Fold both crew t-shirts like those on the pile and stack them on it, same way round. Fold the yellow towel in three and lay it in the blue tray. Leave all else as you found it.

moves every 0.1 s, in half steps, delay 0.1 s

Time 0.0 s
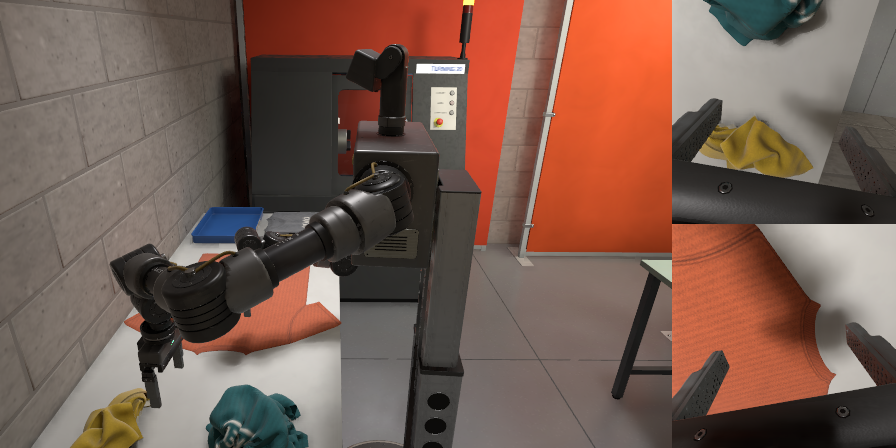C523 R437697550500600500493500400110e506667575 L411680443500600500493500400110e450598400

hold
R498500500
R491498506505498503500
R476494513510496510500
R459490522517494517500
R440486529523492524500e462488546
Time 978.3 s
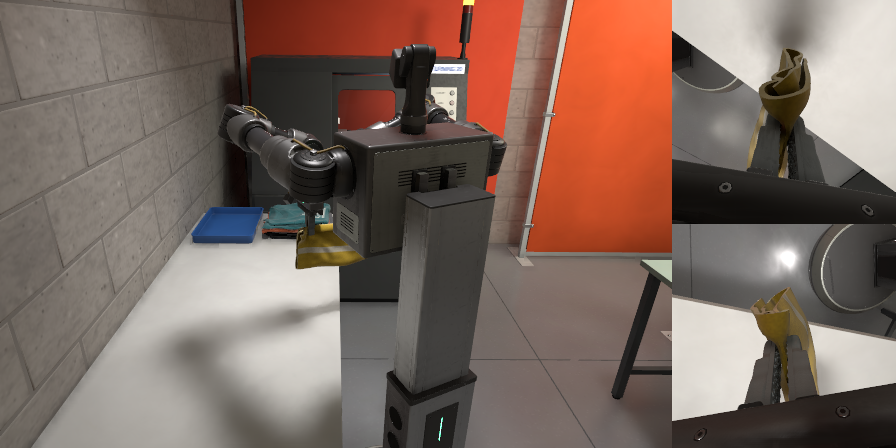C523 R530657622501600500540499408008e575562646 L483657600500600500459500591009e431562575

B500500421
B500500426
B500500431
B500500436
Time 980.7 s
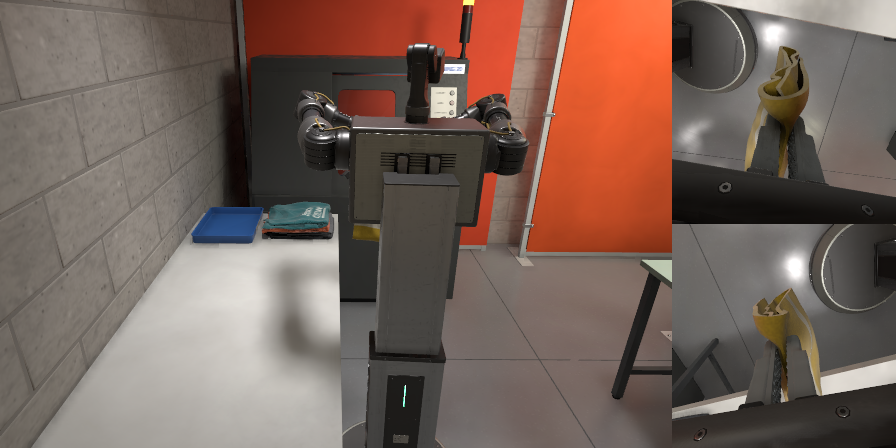C523 R584657658501600500494500400007e639562653 L532657660500600500506500600009e478561661

B568500500
B570500500
B571500500
B571500500
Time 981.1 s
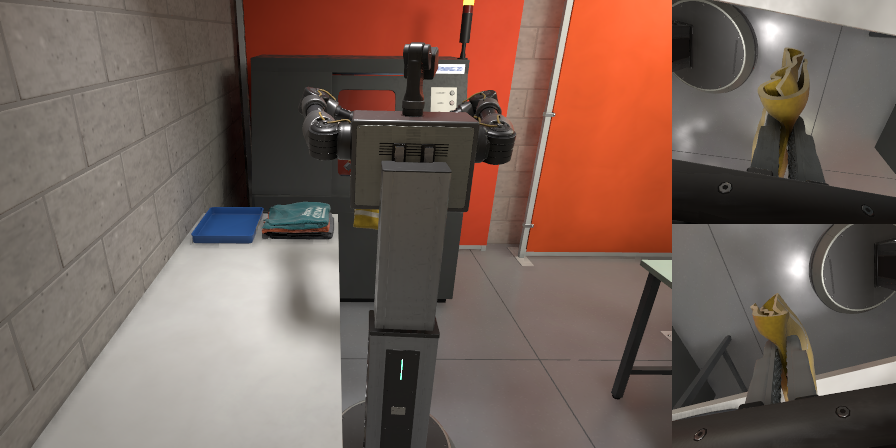C523 R586657686501600500494500400007e640562681 L534657689500600500506500600009e479561689

B571500500
B571500500
B569500500
B566500500
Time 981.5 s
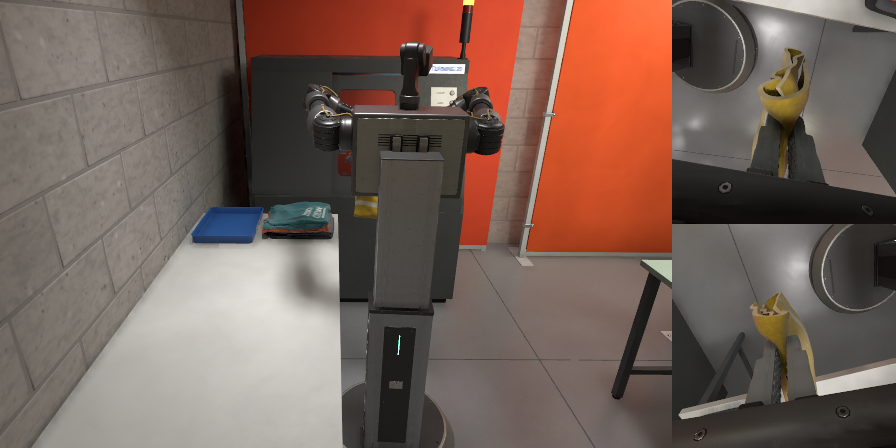C523 R587657716501600500494500400007e642562711 L536657719500600500506500600009e481561718

B563500500
B559500500
B555500500
B549500499
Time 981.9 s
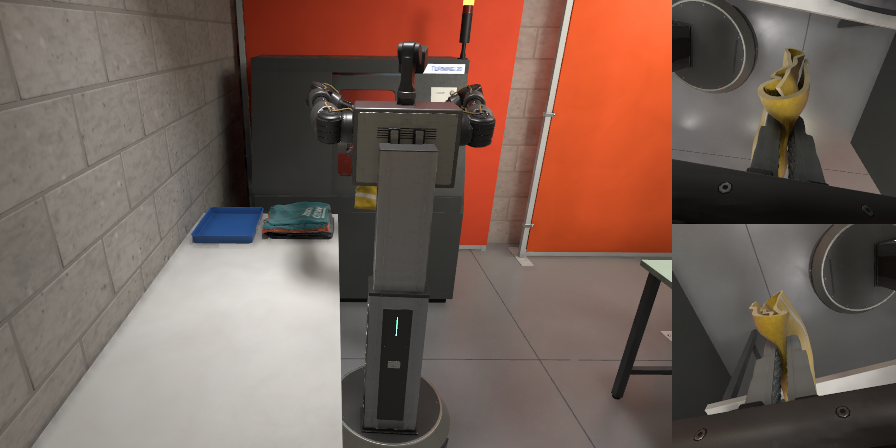C523 R589657742501600500494500400007e643562737 L537657745500600500506500600009e482561745

B544500499
B538500500
B531500500
B525500500
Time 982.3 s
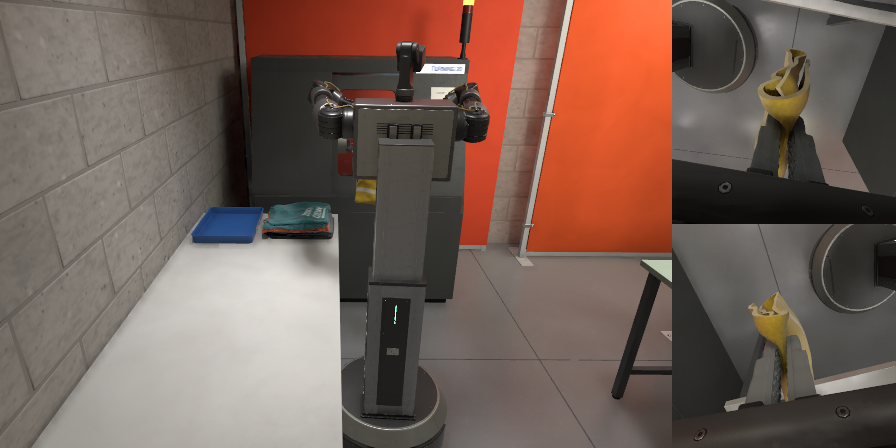C523 R590657760501600499494499400007e644562756 L538657763500600500506500600009e483561764

B518500500
B511500500
B504500501
B503500505
